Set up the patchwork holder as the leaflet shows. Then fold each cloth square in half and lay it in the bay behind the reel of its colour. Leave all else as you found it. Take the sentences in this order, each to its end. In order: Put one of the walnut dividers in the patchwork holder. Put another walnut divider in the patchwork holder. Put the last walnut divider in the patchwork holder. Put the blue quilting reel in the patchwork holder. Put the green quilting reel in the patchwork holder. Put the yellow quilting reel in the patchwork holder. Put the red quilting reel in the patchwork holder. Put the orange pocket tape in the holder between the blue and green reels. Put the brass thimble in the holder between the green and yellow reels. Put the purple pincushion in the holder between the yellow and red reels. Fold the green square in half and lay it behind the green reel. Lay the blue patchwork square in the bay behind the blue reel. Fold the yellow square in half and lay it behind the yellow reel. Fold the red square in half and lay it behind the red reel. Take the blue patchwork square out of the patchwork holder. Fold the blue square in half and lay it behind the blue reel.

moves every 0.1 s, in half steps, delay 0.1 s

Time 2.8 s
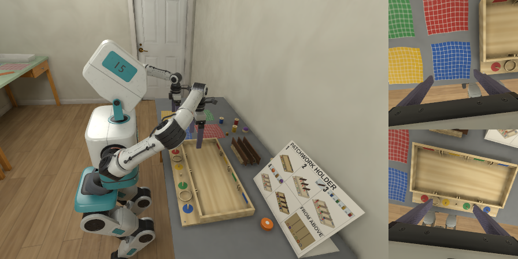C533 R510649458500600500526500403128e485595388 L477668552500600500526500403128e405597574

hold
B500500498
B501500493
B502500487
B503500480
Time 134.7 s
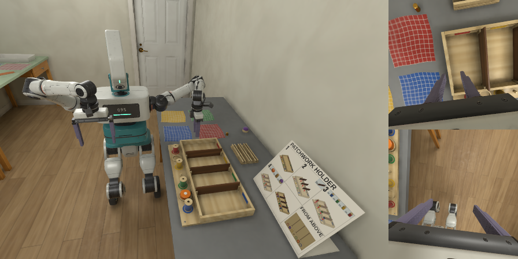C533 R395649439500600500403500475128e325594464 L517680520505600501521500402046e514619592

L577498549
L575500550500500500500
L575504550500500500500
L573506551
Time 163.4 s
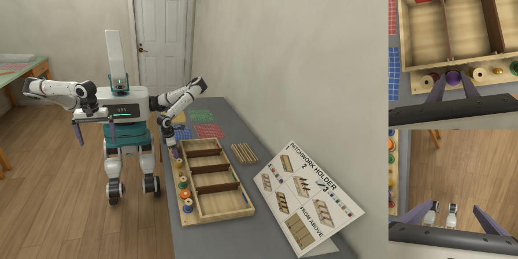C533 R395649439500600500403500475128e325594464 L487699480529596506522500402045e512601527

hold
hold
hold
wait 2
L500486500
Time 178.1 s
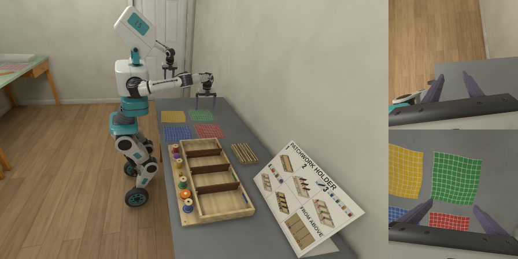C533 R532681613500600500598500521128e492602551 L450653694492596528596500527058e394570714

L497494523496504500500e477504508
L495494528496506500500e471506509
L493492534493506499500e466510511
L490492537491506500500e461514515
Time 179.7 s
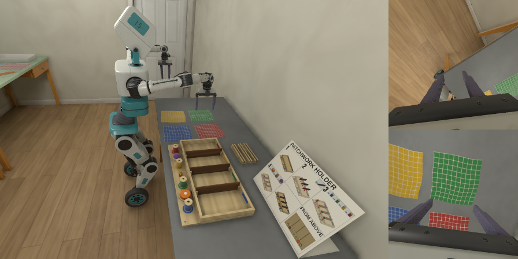C533 R532681613500600500598500521128e492602551 L440661723507599484597489477058e361602728

L516558477477556478500e506582508
L526558464478560475500e519586509
L534560454478562470500e533586505
L546554442479566468500e545582502
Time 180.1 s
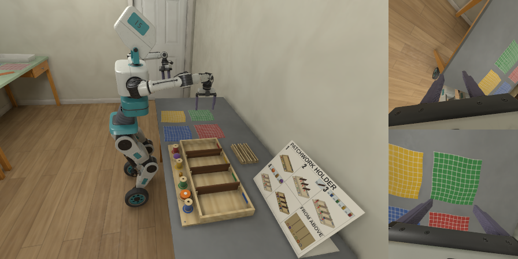C533 R532681613500600500598500521128e492602551 L444675716512590459572463441058e364626730

L551550429480570465500e561576499
L556542420483572462500e570566495
L559536412484574459500e577556492
L565530405486576458500e590548486
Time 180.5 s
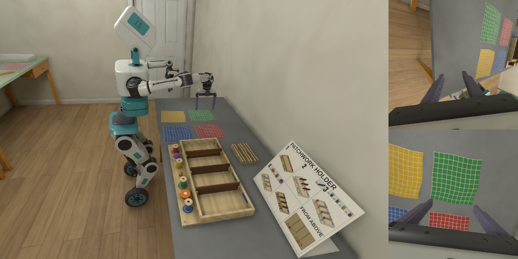C533 R532681613500600500598500521128e492602551 L454685703508581442528442424058e375638730

L570524396487576457500e603538480
L574516392488572459500e611522474
L579512397491564465500e615508468
L580508405497552473500e619492462
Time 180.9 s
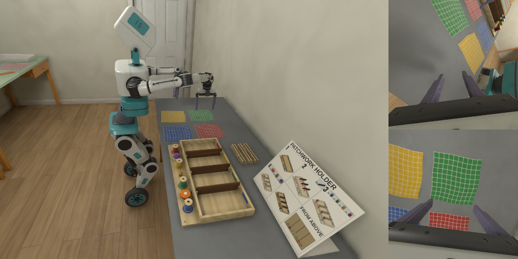C533 R532681613500600500598500521128e492602551 L469690680495573432465435433058e398646725

L581506416503538481500e615476457
L581504426508528488500e605466451
L580504438516518491500e599456447
L576504450520514491500e587446446
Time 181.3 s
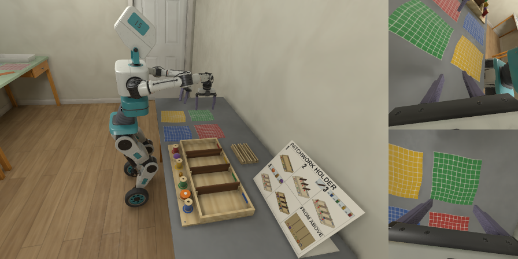C533 R532681613500600500598500521128e492602551 L487692661483574435436442450058e423642715

L571500462524514489500e576442444
L566498471527516486500e566444442
L560494477528518483500e557444442
L554490484527522481500e547444444
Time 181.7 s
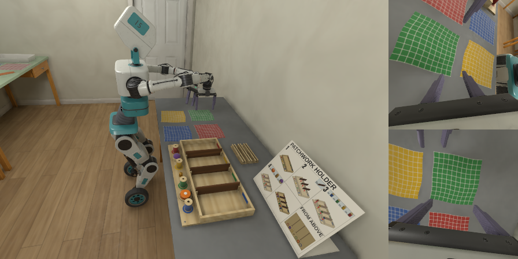C533 R532681613500600500598500521128e492602551 L504692650483587454424459450058e444627698

L548488490527524481500e536442449
L543486494527526481500e530448449
L539482500526526484500e522454451
L537480503524524485500e517458455
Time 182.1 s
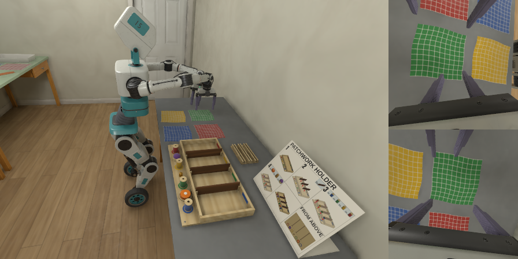C533 R532682613500600500598500521128e492603551 L513689648488595473412477458058e450618689

L533480505522522486500e510466465
L528480505520518487500e510468469
L524482505517516490500e507472471
L521482504514514492500e506480475
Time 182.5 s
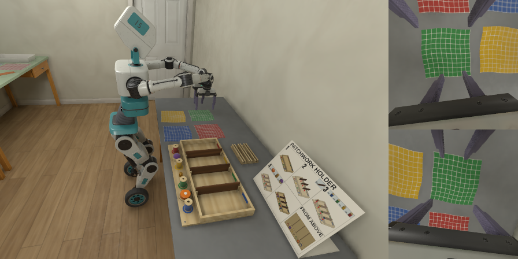C533 R532681613500600500598500521128e492602551 L520685649495599491405493471058e453610680

L517486503510510493500e503486483
L511490504507506497500e501490487
L505496502504502498500
hold
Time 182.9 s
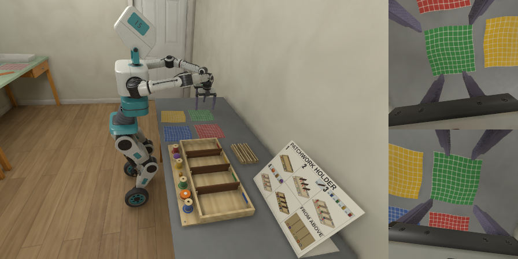C533 R532682613500600500598500521128e492602551 L524682650499600499402499479058e454607675

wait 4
L499500498
hold
hold
R498516501500500500460 L498514501500500500488
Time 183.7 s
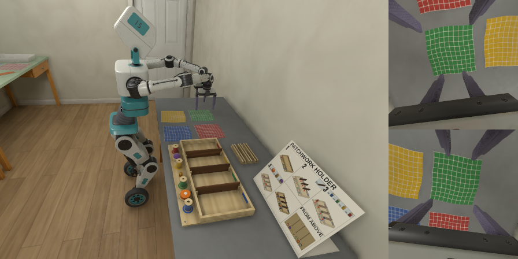C533 R532681613500600500598500521128e492602551 L524681650500600500402500479058e454606675

R498532501500500500460 L496532502
R497548499500500500460 L498550501
R499558498e504524505 L500558500
R500562500500500500460e503524512 L499560498
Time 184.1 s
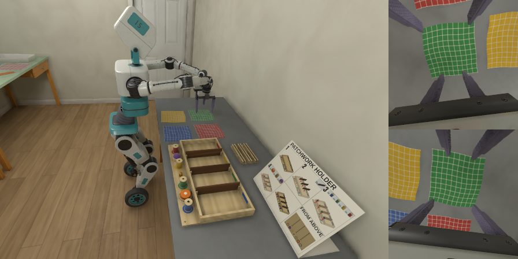C533 R532689613500600500598500521109e493606551 L524689650500600500402500479052e454610676

R500558500500500500460 L500558500
R500548500500500500466 L500550500
R500538500 L500538500
R500528500 L500526500
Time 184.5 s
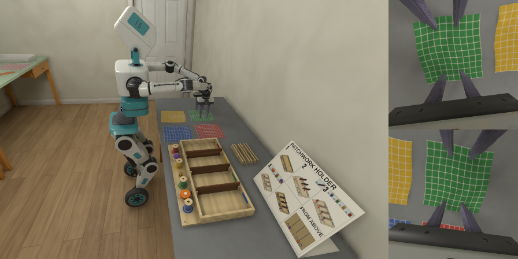C533 R532701613500600500598500521046e493611552 L524701650500600500402500479046e455616675

R500518500 L500518500
R500514500 L502514499
R500510500 L500510500
L500510500
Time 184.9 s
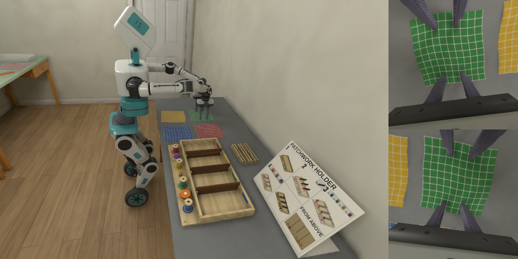C533 R532704613500600500598500521046e493614553 L524704650500600500402500479045e455619674

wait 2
L500508500
R500504500500500500494 L500506500500502500495
hold
L500504500
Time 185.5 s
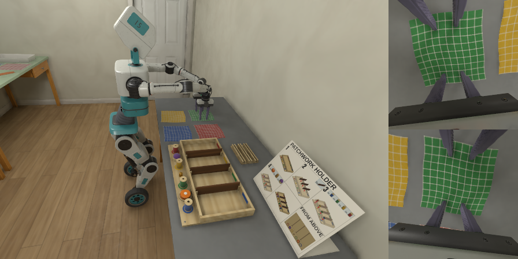C533 R532704613500600500598500521046e493614553 L524704650500600500402500479046e455619675

hold
R502504499500500500496 L500504500500500500495
hold
hold
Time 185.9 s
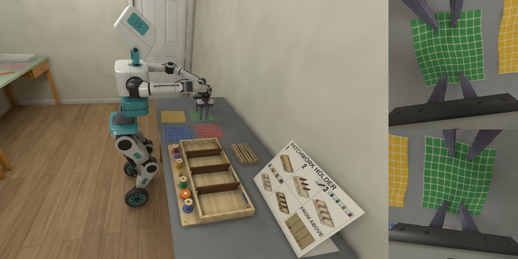C533 R532704613500600500598500521037e493614553 L524704650500600500402500479036e455619675

R502504499500500500495 L500504500500500500496
hold
hold
R500504500500500500496 L503504501498500501495
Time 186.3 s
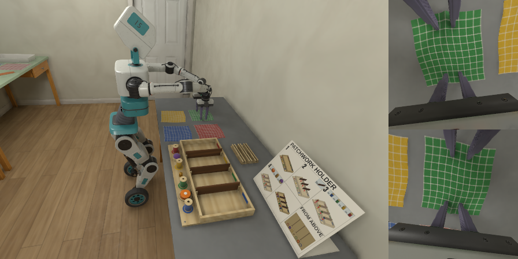C533 R532704613500600500598500521032e493614553 L524704650500600500402500479033e455619675

hold
L500504500
hold
R502504499500500500495 L500504500500500500496
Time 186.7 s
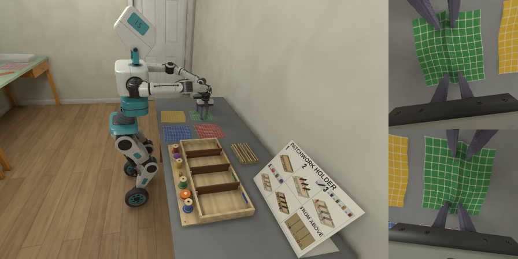C533 R532704613500600500598500521029e493614553 L524704650500600500402500479028e455619675

hold
hold
hold
R500504500500500500495 L500504500501500502495
Le502496495
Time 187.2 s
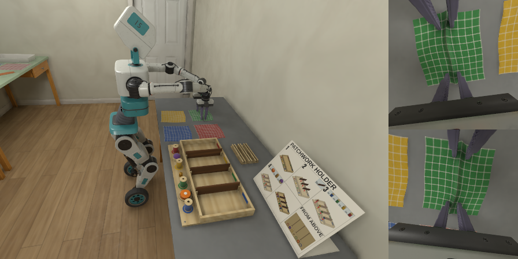C533 R532704613500600500598500521020e493614553 L524704650500600500402500479019e455619675

L500504500500500500500
hold
hold
R502504499500500500496 L500504500500500500496
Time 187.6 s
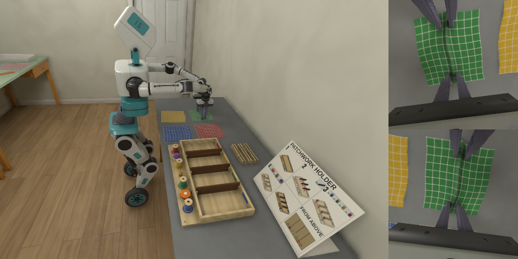C533 R532704613500600500598500521019e493614553 L524704650500600500402500479019e455619674

hold
hold
R502504499500500500495 L500504500498500501495
hold
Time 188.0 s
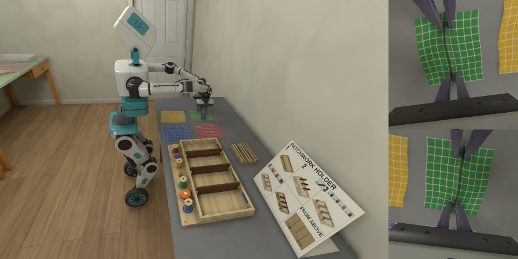C533 R532704613500600500598500521011e493614553 L524704650500600500402501479011e455619675

hold
R500504500500500500494 L498504501501500502495
R500504500500500500494 L498504501501500502495
L500504500500500500495
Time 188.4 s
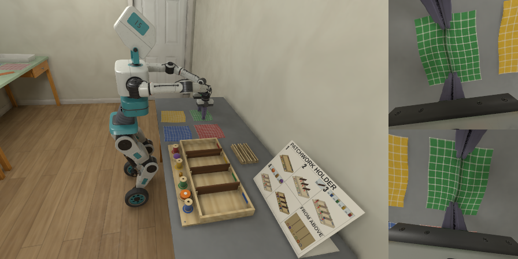C533 R531704613500600500598500521002e493614553 L524704650500600500402500479002e455619674

hold
hold
hold
hold
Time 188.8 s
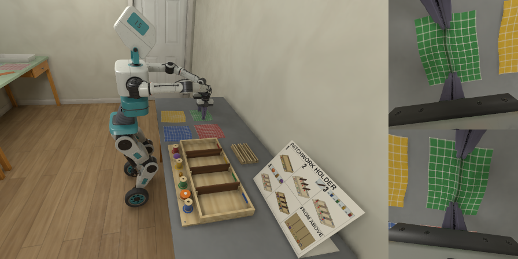C533 R531704613500600500598500521002e493614553 L524704650500600500402500479002e455619675

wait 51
R502496499 L500496500
R502484499 L500484500
R502470499 L501470502
R500460500 L498460501
R500456500e498470496 L498456501e496468502
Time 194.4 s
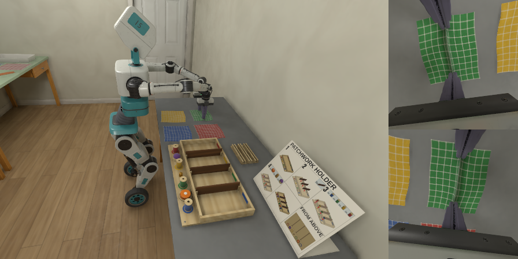C533 R532700613500600500598500521002e493611552 L524700650500600500402500479002e455616676

R500452500 L500452500
R500452500 L500450500
R500452500 L500452500
R500450500 L500452500
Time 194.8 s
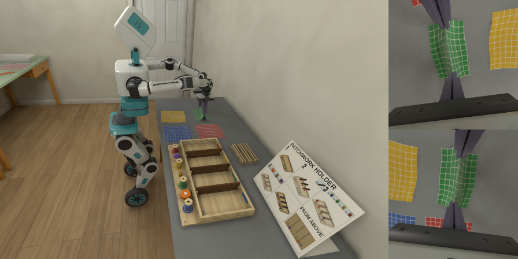C533 R532690613500600500598500521002e493605551 L524689650500600500402500479002e454609676

R498452501 L500454500
R500458500 L500458500
R500464500e495478502 L500464500
R500472500 L500472500
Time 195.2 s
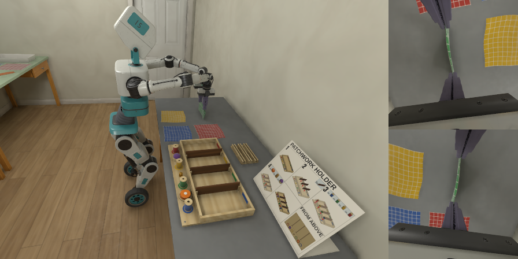C533 R532680613500600500598500521002e492601551 L524680650500600500402500479002e453605676

R500482500 L497482499
R500492500 L500490500
hold
R500500500
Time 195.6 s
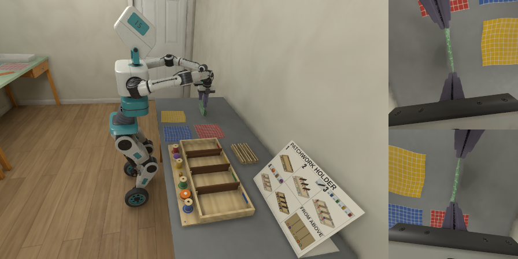C533 R532676613500600500598500521002e491599551 L524676650500600500402500479002e453604676

hold
hold
hold
hold
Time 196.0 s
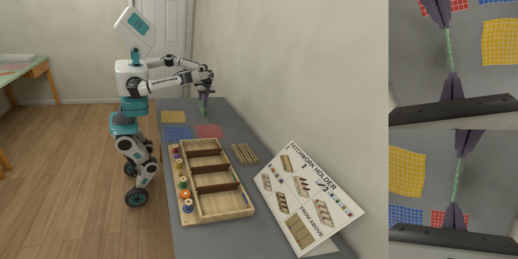C533 R532676613500600500598500521002e491599551 L524676650500600500402500479002e453604676

hold
hold
hold
R493498499500506500500 L500498500500506500500
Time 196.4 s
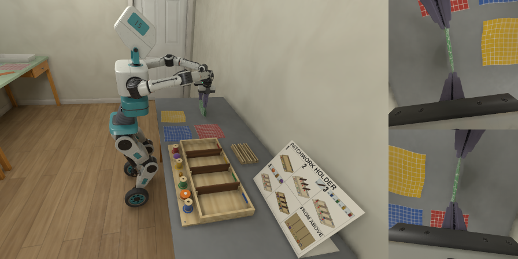C533 R532676613500600500598500521002e491599551 L524676650500600500402500479002e453604676

R483494497500512500500 L497494499500512500500
R475490494500518500500 L497490497500516500500
R468488492500522500500 L497488497500522500500e499488498
R462486493501526502500 L496488495500526500500
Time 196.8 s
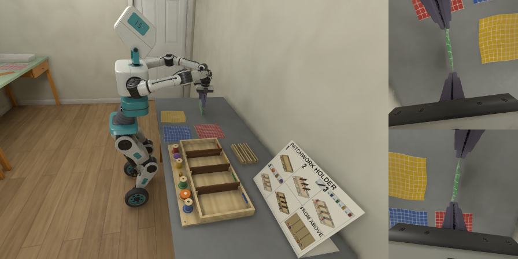C533 R528675613500600500599500511002e491598548 L523675650500600500401500489002e453603676

R459486492501528502500 L495486494500528500500
R460486494500528500500 L495486494500528500500
R460486494500528500500e491472484 L497486493500528500500
R459486496500528500500 L497486493500528500500
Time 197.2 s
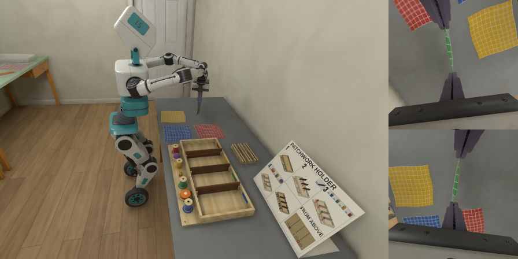C533 R519672611501600500599499490002e490593543 L522672648500600500401500510002e453601676

R459486496499528503500 L496486491500528500500
R460486498499528503500 L495486489500528500500
R460486498500528500500 L495486489500528500500
R461486500500528500500 L494486487500528500500
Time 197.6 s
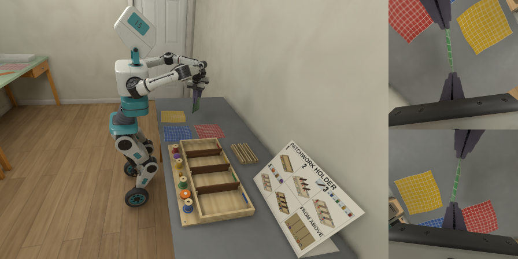C533 R509668611501600500594499466002e488586540 L521668646500600500406500534002e452600676

R461486500501528502500 L494486487500528500500
R460486503501528502500 L494486487500528500500e498486495
R461486502498526501500e486474502 L493486485500528500500
R466486502498524501500 L493486485500524500500
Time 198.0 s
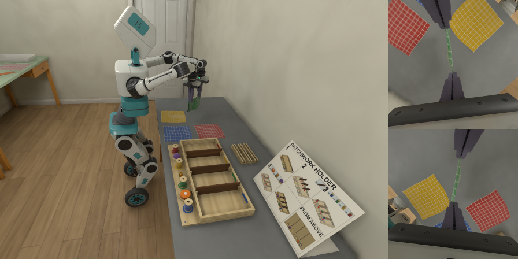C533 R501665611500600500586500449002e486583539 L520665643500600500414500551002e452598676

R471488504501522502500 L494490487500520500500
R479492503501516502500 L496492491500516500500
R485496500500510500500 L497494493500512500500
R492498501500506500500 L498498496500506500500
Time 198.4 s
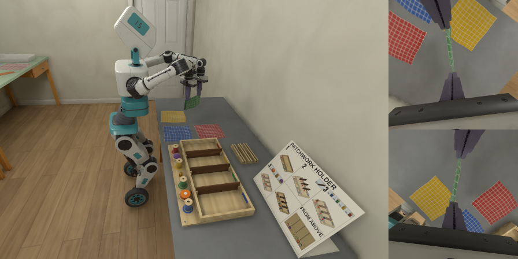C533 R495663612500600500578500437002e484579539 L519663641500600500422500563002e452597675

L500500500
hold
hold
hold
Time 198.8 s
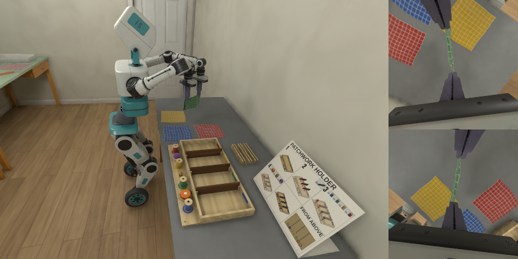C533 R495663612500600500577500436002e483579539 L519663641500600500423500564002e452597675

hold
hold
B500500498
B500500493
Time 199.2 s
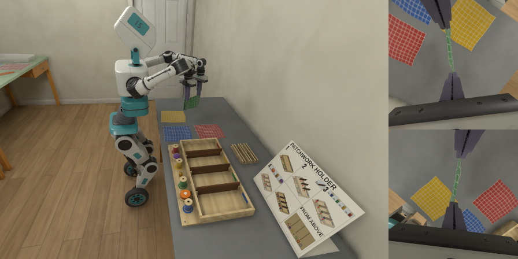C533 R495663612500600500577500436002e483579539 L519663641500600500423500564002e452597675

B500500486
B500500480
L501500497 B500500473
R499500498 B500500467
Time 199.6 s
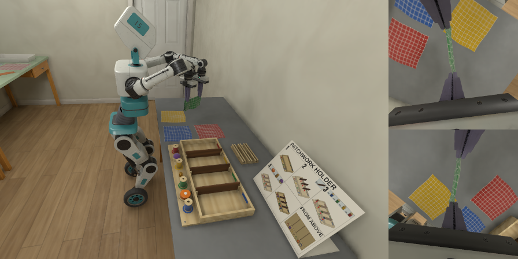C533 R496663607500600500574500432002e481579536 L521663634500600500426500568002e455597672

B500500461
B500500456
B500500451
B500500446
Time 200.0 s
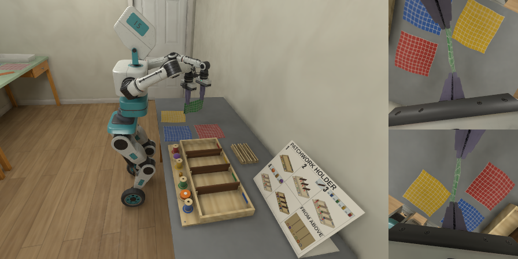C533 R496663593500600500564500423002e474579525 L525663617500600500435500576002e464597663

R499500498 B500500440
L501500497 B500500436
L501500497500502500500 B500500432
B500500429
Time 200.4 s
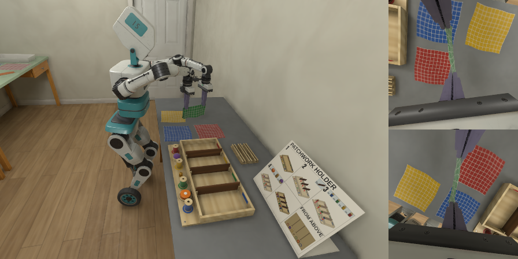C533 R494663572500600500549500413002e460579510 L527663590500600500451500587002e475597648

B500500426
B500500423
R499500498 B500500420
B500500418
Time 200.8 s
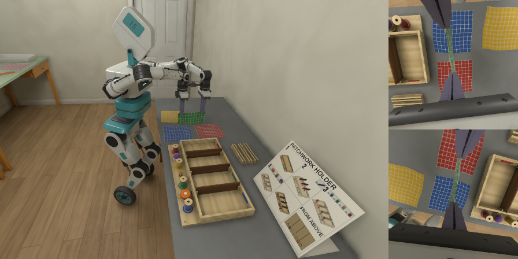C533 R486663548500600500527500404002e439579495 L522663558500600500473500596002e485597626

B500500418
L500498500 B500500417
R500500500498502501500 B500500417
B500500417
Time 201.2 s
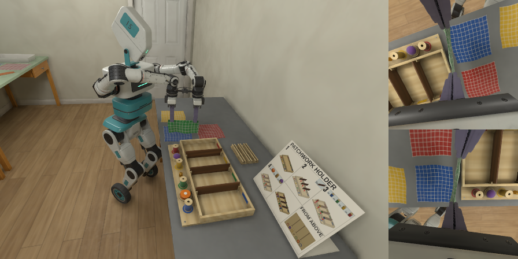C533 R471663524500600500502500400002e413579485 L509663524500600500498500600002e490597600

L500500500 B500500418
B500500419
B500500421
B500500423
